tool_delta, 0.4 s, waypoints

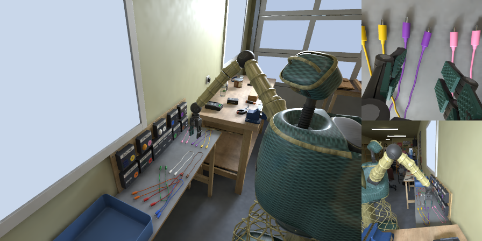R 97 870 1355, -2 100 -5, -79 2 61, 56. Base. Camera 942, -1 48 88, 100 2 0

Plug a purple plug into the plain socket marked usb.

R500500508499500500500 B500500500
